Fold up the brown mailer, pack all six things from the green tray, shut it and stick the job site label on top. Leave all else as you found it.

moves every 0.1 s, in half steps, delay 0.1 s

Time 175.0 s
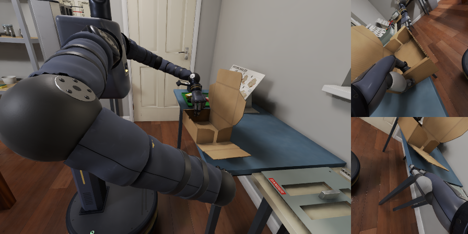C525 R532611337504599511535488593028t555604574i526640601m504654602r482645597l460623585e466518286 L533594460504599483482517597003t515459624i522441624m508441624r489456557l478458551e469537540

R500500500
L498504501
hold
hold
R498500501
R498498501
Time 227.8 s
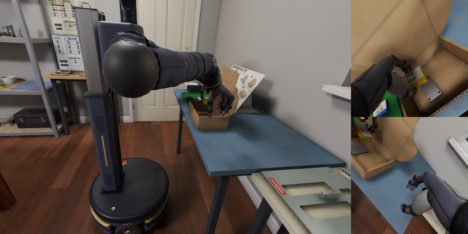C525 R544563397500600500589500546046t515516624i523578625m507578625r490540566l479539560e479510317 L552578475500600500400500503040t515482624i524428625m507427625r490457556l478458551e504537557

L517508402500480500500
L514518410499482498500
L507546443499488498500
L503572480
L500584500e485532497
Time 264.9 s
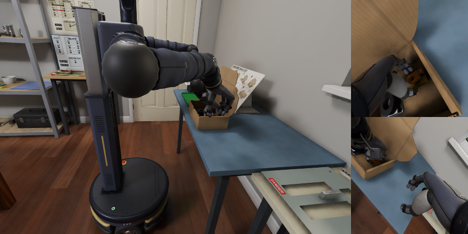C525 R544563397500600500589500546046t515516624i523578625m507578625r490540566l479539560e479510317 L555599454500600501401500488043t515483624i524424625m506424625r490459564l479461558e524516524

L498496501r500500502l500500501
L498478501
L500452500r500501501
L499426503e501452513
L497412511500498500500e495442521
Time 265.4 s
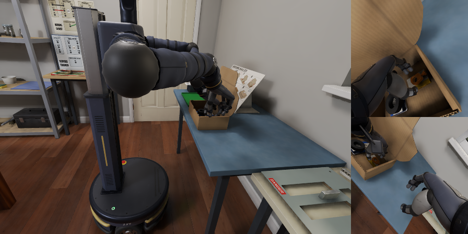C525 R544563397499600500589500546046t515516624i523578625m507578625r490540566l479539560e479510317 L555589454500600501401500488044t515483624i524424625m506424625r490460566l479462559e524510526

L490428540500496500500e487448543
L480456571500496500500e478464567
L475480591500494500500e469478581
L474496597501492502500e464488584
L474500597501494502500e457490588
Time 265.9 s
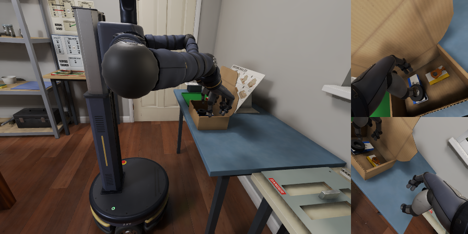C525 R544563397500600500589500546046t515516624i523578625m507578625r490540566l479539560e479510317 L550578473501600501401501483044t515483624i524424625m506424625r490460566l479462559e518501544

L474500597500494500500e449494585
L474500597500492500500e443492584
L472500598501492502500
L474498597501494502500
L476500598500494500500
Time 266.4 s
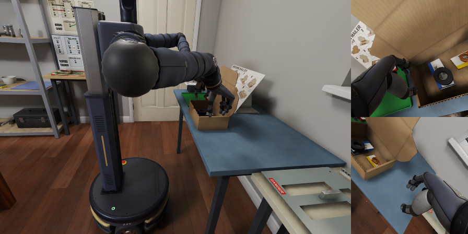C525 R544563397500600500589500546046t515516624i523578625m507578625r490540566l479539560e479509317 L544578497500600501403500477044t515483624i524424625m506424625r490460566l479462559e505499563

L488500598500492500500e418494566
L500500598500492500500
L518498595500494500500
L536500590501494502500
L556500581
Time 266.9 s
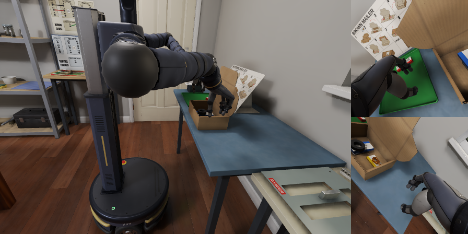C525 R544563397500600500589500546046t515516624i523578625m507578625r490540566l479539560e479510317 L544578524500600500404500471044t515483624i524424625m506424625r490460566l479462559e483500581

L570498573502496499500e492494502
L575498566502496499500e507490496
L578500562500496500500e519492489
L580500561499496498500
L575498557501496497500
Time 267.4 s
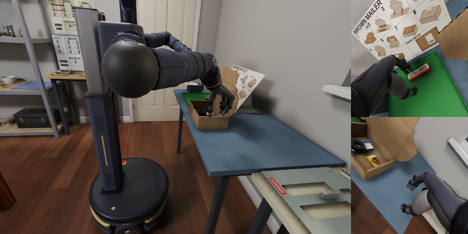C525 R544563397500600500589500546046t515516624i523578625m507578625r490540566l479539560e479510317 L566578544499600500405500467044t515483624i524424625m506424625r490460566l479462559e482499581

L546498534
L515500510
hold
hold
L498500501
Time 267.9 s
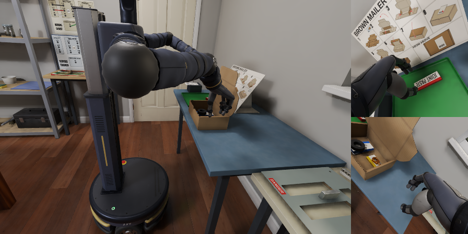C525 R544563397500600500589500546046t515516624i523578625m507578625r490540566l479539560e479510317 L572577549500600501406501466044t515483624i524424625m506424625r490460566l479462559e484499580

L499506503t500502500i500498500m500497500
L502534504498502501500
L504564507498504501500t500502500i500498500
L505576509500504500500e512548498
L504572507500504500500e508546498
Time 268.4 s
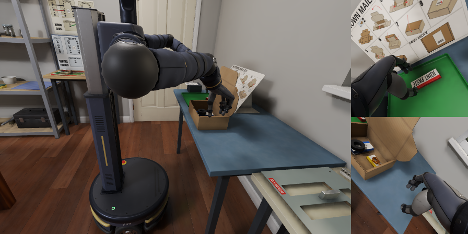C525 R544563397500600500589500546046t515516624i523578625m507578625r490540566l479539560e479509317 L573589550500600500405500469048t515484624i524422625m506421625r490460566l479462559e486505579

L500556504e511528494
L500540500
L500530500
L498530501
L500518500
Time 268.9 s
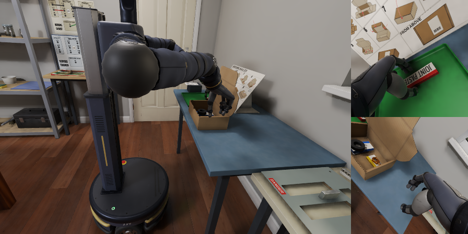C525 R544563397500600500589500546046t515516624i523578625m507578625r490540566l479539560e479510317 L573600551499600500405500470048t515485624i524422625m506421625r490460566l479462559e488511578

hold
hold
L500500500
Lt500495500i500504500m500504500
Lt500494500i500505500m500505500
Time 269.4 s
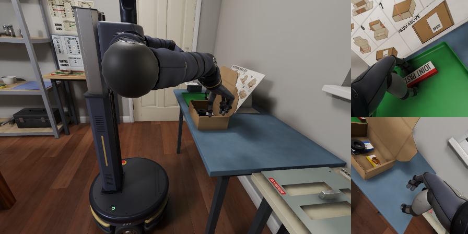C525 R544563397500600500589500546046t515516624i523578625m507578625r490540566l479539560e479510317 L573602551500600500405500469047t515484624i524422625m506422625r490460566l479462559e489512578

Li500505500
Lt500496500i500505500m500504500
Lt500496500i500505500m500504500
Lt500496500i500505500m500504500
Lt500496500i500505500m500504500
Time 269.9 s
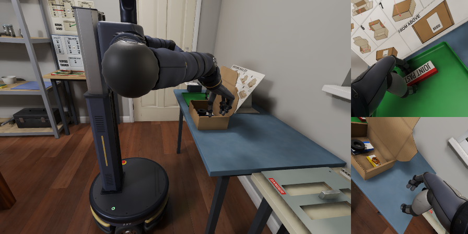C525 R544563397500600500589500546046t515516624i523578625m507578625r490540566l479539560e479510317 L573602551500600500405500469033t515477624i524430625m506429625r490460566l479462559e489512578

Lt500496500i500505500m500504500
Lt500501500i500501500m500504500
Lt500498500i500502500m501500500
Lt501491498i499504499m500502499r500500499l500499500
Lt501484496i499507498m500504498r500500497l500499498
Lt501481494i499509497m499507497l501500497
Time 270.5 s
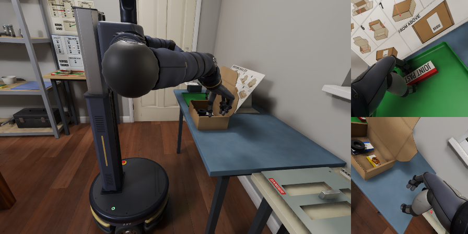C525 R544563397500600500589500546046t515516624i523578625m507578625r490540566l479539560e479510317 L573602551500600500405500469028t515475624i524432626m506432625r490460565l479461559e489512578

Lt501482495i499510497r500500497l501499497
Li499511497m500508497r500500497l501499498
Lt502483496r500500497l500500498
Lm500508498r500500497l500500498
L500496500
L500474500r500500497l500499498
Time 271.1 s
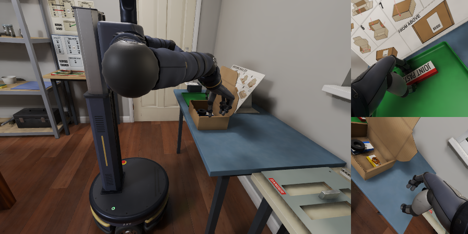C525 R544563397500600500589500546046t515516624i523578625m507578625r490540566l479539560e479510317 L573602551500600500405500469027t515475624i524433625m506432625r490460560l479460554e489512578

L500448500
L496422497e481460511
L492408493r500499498l500499498e474456515
L472416474500502500500e471462514
L451438452500504500500
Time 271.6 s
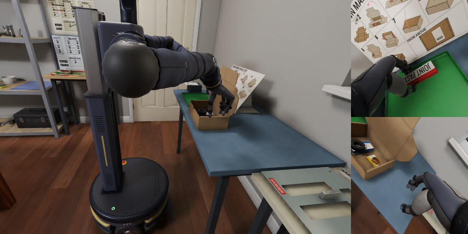C525 R544563397500600500589500546046t515516624i523578625m507578625r490540566l479539560e479510317 L572586550500600500405500469027t515475624i524433625m506432625r490460558l479459552e485505580

L436468437500504500500r499498499
L429488430498504501500
L430500422499506503500
L437500416501506502500e515498494
L448500410500506500500e532496484
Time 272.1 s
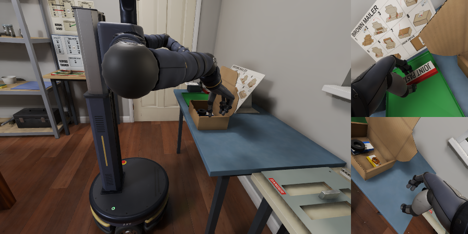C525 R544563397500600500589500546046t515516624i523578625m507578625r490540566l479539560e479510317 L555578533500600500404500473027t515475624i524433625m506432625r490458556l478459551e479502583

L458500404498508501500e549494473
L474502400498508501500
L489500397500508500500
L497500395501508502500e582500438
L504500395499508503500t503482495r500499499e582496425
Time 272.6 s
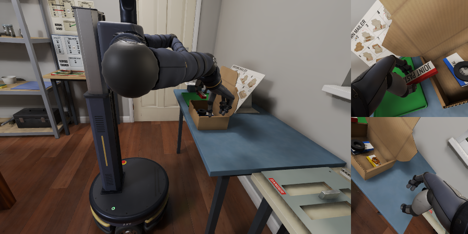C525 R544563397500600500589500546046t515516624i523578625m507578625r490540566l479539560e479510317 L546577507501600500402501480027t515475624i524433625m506432625r490458556l478459551e494502574

L506500396500508500500e576502422
L505508401500508500500e567510422
L503536432497506499500e545526441
L504560466499504498500
L500558488
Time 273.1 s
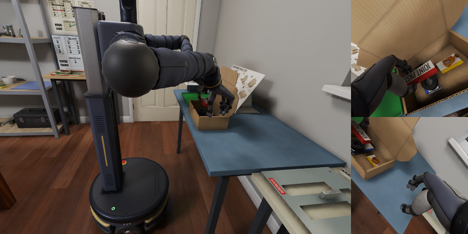C525 R544563397500600500589500546046t515516624i523578625m507578625r490540566l479539560e479510317 L547581481500600500401500487027t516475624i524433625m506432625r490457556l478459551e512504554

L499540498
L498522501
hold
hold
hold
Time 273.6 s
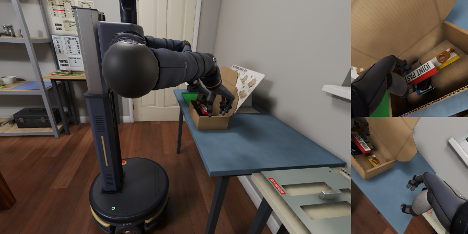C525 R544563397500600500589500546046t515516624i523578625m507578625r490540566l479539560e479510317 L547590479500600500401500488027t516475624i524433625m506432625r490457556l478459551e514511551

Lt502486497i499507498m500506498
Lt500495499i500502499m500502499
Lt500501500i500499500m500499500
Lt500502500i500498500m500498500
Lt500503500i500497500m500497500
Lt500504500i500496500m500496500
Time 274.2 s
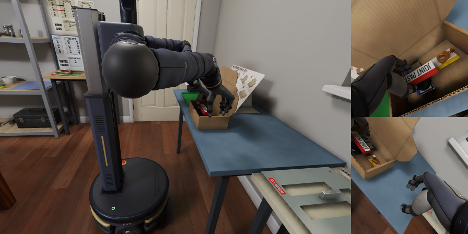C525 R544563397500600500589500546046t515516624i523578625m507578625r490540566l479539560e479510317 L547590480500600500401500488030t516477625i524431625m506431625r490457556l478459551e514511551

Lt500507500i500492500m500493500r500502504l500500503
Lt500505500r500501504l500501503
Lr500502507l501502506
Li499499500l500501504
Lr500500504l500500503
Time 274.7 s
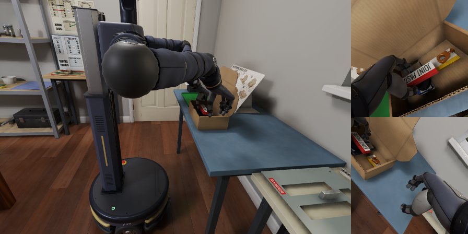C525 R544563397500600500589500546046t515516624i523578625m507578625r490540566l479539560e479510317 L547590480500600500401500488045t516483624i524423625m506424625r490459560l478460554e514511551

Lr500500502l500500502
L500496500t499500500r500500502
L500478500r500500502
L498456501r500500502l501500501
L497432504500502500500e491454512
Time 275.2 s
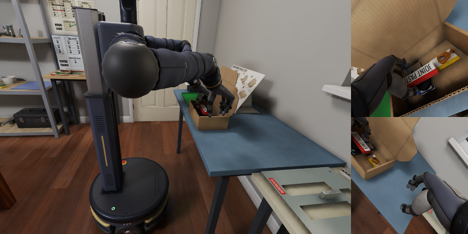C525 R544563397500600500589500546046t515516624i523578625m507578625r490540566l479539560e479510317 L547587480500600500401500488045t515483624i523423625m506423625r490459565l478460558e514508552

L496414509500506500500e482438521
L488412523501516502500l500501501e463438541
L479418537501524502500e444446560
L476426543498530501500e428454572
L475436541498530501500
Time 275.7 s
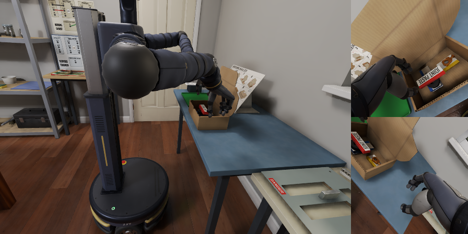C525 R544563397499600500589500546046t515516624i523578625m507578625r490540566l479539560e479510317 L544567484500600500400500499045t515483624i523423625m506423625r490459566l479461560e506496561

L484462525500520500500
hold
L502500499
hold
hold
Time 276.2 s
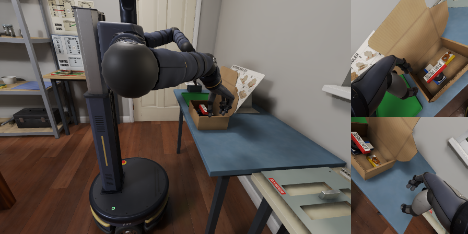C525 R544563397499600500589500546046t515516624i523578625m507578625r490540566l479539560e479510317 L541558490500600500401500514045t515483624i523423625m506423625r490459566l479461560e496491570

hold
L499500503
hold
hold
hold
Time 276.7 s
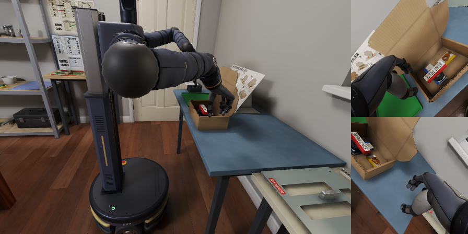C525 R544563397500600500589500546046t515516624i523578625m507578625r490540566l479539560e479510317 L541558490500600500401500513045t515483624i523423625m506423625r490459566l479461560e495491570

R506482524508490493500t500491500i500508500m500509500 L505484504495510491500t500508500i500492500m500491500
R514466547516482487500t500484500i500515500m500515500 L509470509489520483500t500516500i500484500m500484500
R515458556519480485500 L510466510487524480500
R516458558519478485500 L510466510487526480500
R517460555519478485500 L511466508487526480500
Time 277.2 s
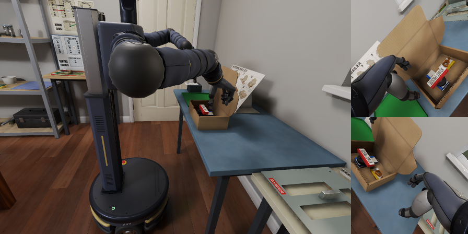C525 R547556407508599512582487556074t515502625i524592625m507591625r490540566l479539560e482510318 L543552491511599491405513527074t515497625i523408626m507409625r490459566l479461560e488493576

R516462553519478485500 L513466507487524480500
R517460555521478484500 L514468508485524481500
R518460554521480484500 L512466509485524481500
R517460555519480485500 L512468509487524480500
R517462555519478485500 L512468509487526480500
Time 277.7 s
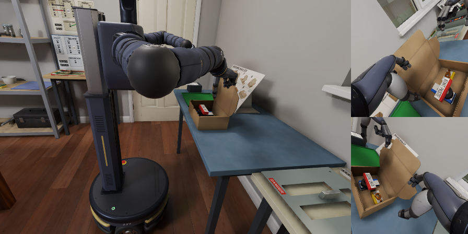C525 R553544424518592534563463568077t515500624i524593625m507592625r490540566l479539560e491511321 L548542493527592473420537547077t515499624i523407625m506407625r490459566l479461560e472498585

R518462554519478485500 L512468509487526480500e466492512
R519462551519480485500 L512468509485524481500
R517468543516484487500 L512474505489520483500
R514478533511488491500 L515478506491514487500e498488496
R514480529510490492500e526494513 L516482505494510489500
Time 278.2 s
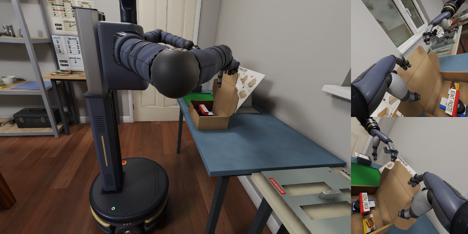C525 R558534438522584550546446571077t515500624i524593625m507592625r490540566l479539560e500512326 L551534494534583456438554556077t515499624i523407625m506407625r490459566l479461560e467494586

R518478529510490492500e525496516 L518482504495510491500e505524502
R541474532508492493500e541502528 L539478501493510492500e526530497
R568476536507494496500e554506539 L568476499494508494500
R576496529504496498500 L577498499
R567522518 L567522502499502498500
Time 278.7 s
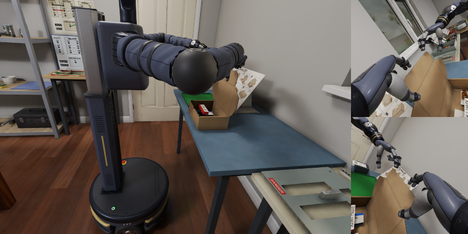C525 R569528446522579557538439570077t515500624i524593625m507592625r490540566l479539560e509512332 L563529495535579451445560558077t515499624i523407625m506407625r490459566l479461560e472500585

R538542506 L538540502
R512552500 L512552500
R499554498 L500556500
R500554500 L498554501
R500538500 L500536500
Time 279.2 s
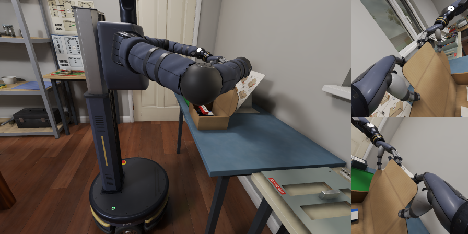C525 R576543447522579557538439570077t515500624i524593625m507592625r490540566l479539560e514521337 L570543495535579450446561558077t515499624i523407625m506407625r490459566l479461560e479513583

L500514500
hold
hold
hold
hold
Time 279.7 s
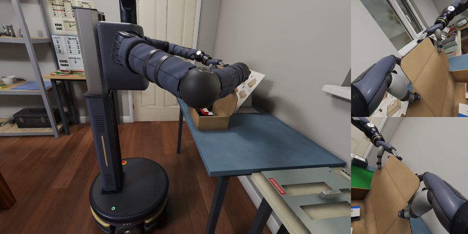C525 R576544447522579557538439570077t516500624i523593625m507592625r490540566l479539560e513522337 L570544495536579450446561558077t515499624i523407625m506407625r490459566l479461560e479514583

hold
L502498499
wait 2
L499500498
R500500500
R503500501500494500500 L502500499500506500500
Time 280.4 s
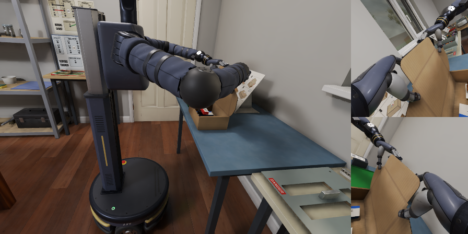C525 R576544447522579557538439570077t516500624i523593625m507592625r490540566l479539560e513522337 L570544495536579450446561558077t515500624i523407625m506407625r490459566l479461560e480514583

R504502503500478500500 L504502498501522502500e513530491
R504502503500466500500 L504502498500534500500
R501500502502464499500t499501500 L502500499498536496500
R494500501503464494500t498501500i501500500 L495500498498536492500
R483500498505466484500t497501500 L483500498498534485500e512542484
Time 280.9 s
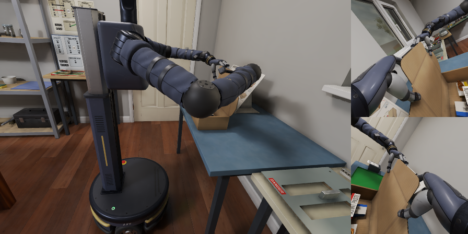C525 R575544448507579561516438577077t517500624i523593625m507592625r490540566l479539560e516532343 L570544494522578442465562570078t516500624i523407625m506407625r490459566l479461560e484523579

R477500496507470480500 L476500497500530479500i501500500e503540489
R475500496508470477500e500518509 L476500497499530478500t498499500e502540487
R477502495504470477500t495502500 L477502496502530478500e507530487
R476504497497470479500i501499501 L477506495509530479500t495498500
R472506499490470478500t493503500 L474508494514528481500
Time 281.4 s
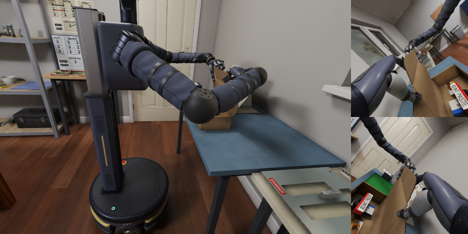C525 R569545447504575566486435575078t518499624i522593625m507592625r490540566l479539560e516536345 L564545493520575437495565576078t519500624i523407625m506407625r490459566l479461560e485531576

R469508501485472476500 L471508493520526482500t493498500i502501500
R469510501482474476500t492503499i503499500 L470510491524526482500
R470510503480474477500t493503500i503502500 L474510489525526484500t492498499
R470512503480474477500t496506500i502499500m500498500r500500499l500500499 L474510489525526484500t491498499
R471512502478476476500t498509501i501497500m500497500r500500497l500500497 L472510490527524483500t491497499i503502500
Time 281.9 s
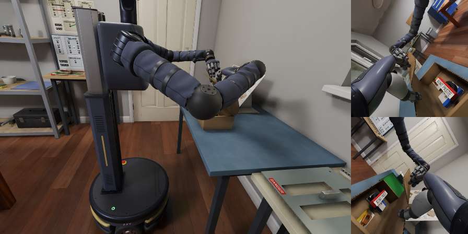C525 R561548447507584554454455576077t516501624i523595626m507592625r490540566l479539559e520533348 L555548491520584450525545586078t517500624i523407625m506407625r490459566l479461560e489528575

R472514504475480475500t499506500i501497500l501500497 L474512489529520482500t492497500
R475514505475488475500t499502500m500499500r500500497e510470501 L478514489532512483500i502502501e508470502
R482516505473498476500t499498500i501499500m500501500r500501498l500501498 L484516488533502482500t493498500
R489516506471504477500 L491516489534496483500t495499500
R494512506476506481500t499497500m500502500 L497512490528494489500t496500500
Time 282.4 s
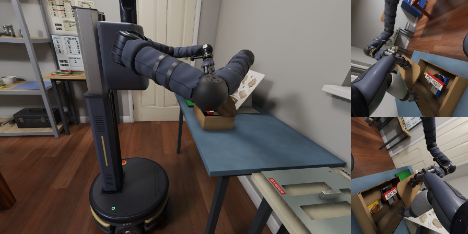C525 R556552447523592533441486580071t516505625i523592626m507591625r490541562l479540556e523526348 L550552490531592474536514592074t512497624i525408626m506407625r490459566l479461560e490522575

Rt499498500r500500501l500500501 L500506496515498494500t497501500
Rt499498500i501501500 Lt498501500i500499500
Rr500500502l501499502 Lt499502499
R500502500499500498500 L502502499i500499499
Lt500502499
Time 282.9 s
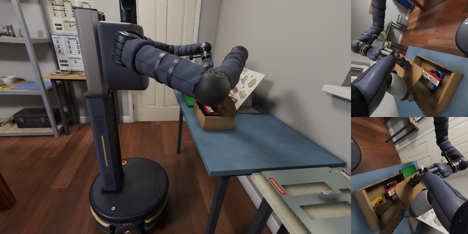C525 R556553448527592528442493581073t516503625i524592625m507592625r491541563l479540557e523525349 L550553489533592480536507593074t512497624i525408626m506407625r490459566l479461560e491520575

Rt499499500l500500501 Lt500503500i499499499
R498502496498504496500r499500501 L499502498503496496500t501503500
R492502490497514486500 L493500495508488486500i499499500
R489498483493516479500t500498499m500501500r500500502l500500502 L489498497514488481500t501501500
R494496476487506480500i500499500 L492496502516496484500t502499500
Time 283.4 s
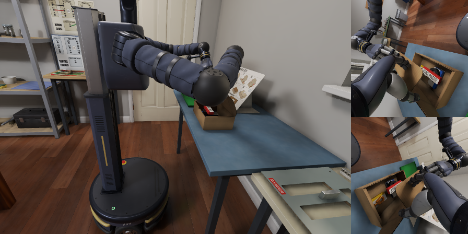C525 R555553446535590524447498585076t515502625i524594625m507592625r490541564l479539558e522524346 L550553489540590486531501595078t513500624i524407625m507407625r490459566l479461560e490519576

R504496475483492486500 L500496512518508492500
R512496477479480495500 L509496520521520500500
R518498479479474503500 L513498523518526508500i500502501
R519498480484472509500i500497500 L513498523514528513500
R516500484490474515500 L512500521507528517500i500503501
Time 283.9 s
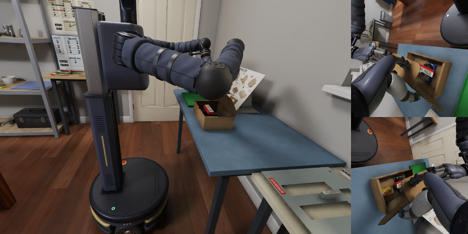C525 R557552439539591515436515576078t515501624i524594625m507593625r490541566l479539560e523520346 L550552494541591495544485588078t515499624i524406625m506407625r490459566l479461560e493516574

R515504490495476521500 L512504514501524522500
R514508492498478526500i500498501 L512508509496522525500e529502475
R515510494501478527500i500499501m500499501e520502532 L512510509491520525500e530506472
R513510495501480527500i500501500 L513510511491520525500e531508469
R513510495501480527500 L512510509491522525500m500501501
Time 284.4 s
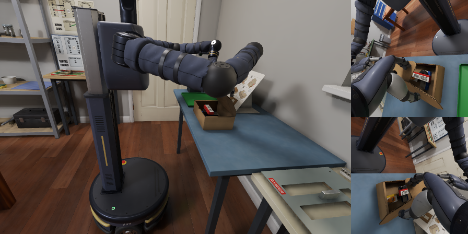C525 R559553437514597520419500559077t515501624i524592626m506595625r490541566l479539560e528520354 L552553497518597484565500576077t515499624i523408626m506406625r490459566l479461560e500516568

R513510495502486524500 L511510508492514523500m500502501
R514510497503504519500m500497500 L514510504495496519500
R513508499502520512500m500496500 L513508502495480512500i501500499
R513506502501530506500 L512506500497470506500i500500499m500504500
R513504502500534504500m499496500 L512504500497466504500i500499500
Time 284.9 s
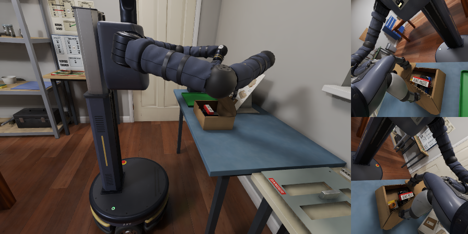C525 R562555436496597524421483559078t515501624i524593625m507594625r490541566l479539560e531523360 L555555498501597476563517576077t515499624i524408625m507406626r490459566l479461560e505519562

R515502503500536504500m499496500 L514502501500464504500m499503500
R516500505500536504500 L516502500500462504500
R516500505498536505500t501500501m498496500 L518500499500462504500e481496520
R513500507497536504500 L514500497500464504500t503500501e481492520
R510502510496538502500 L512502493502462504500t505500501m498503500
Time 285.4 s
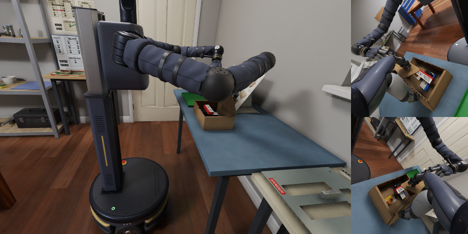C525 R566554437500597524447480582077t513500624i524593625m507592625r490541566l479539560e527524354 L559554498505597477532521592077t511499624i524407626m507407625r490459566l479461560e500519568

R508504514495538503500t503501500e488492479 L511504487505462504500
R504504520494538501500t504502500e494484485 L509504484506462503500t507499501
R502504520494530501500m498500501 L506504483505470502500m497500500
R501502511498516501500t505505501m498501501 L503504489503482501500t507497501
Rt505506501m498502501 Lt504495501m499502500
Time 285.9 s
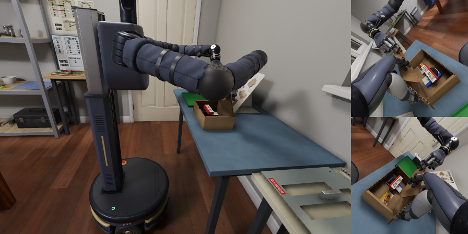C525 R567555441504598519471483594079t513496624i524593625m506589625r490541566l479539560e525521350 L561555495508598483508517598079t513503624i524407626m506410625r490459566l479461560e498518570

Rt505507501m498503500 Lt502491501i500502500m500504500r500500498l500499498
Rt504508501m498504500 Lt502486501i500504500m500506500r500500497l501500497
L499502498l501499497
Rt504508501m499504500 Lt502489501i500503500r500500497l501499497
Lr500500497
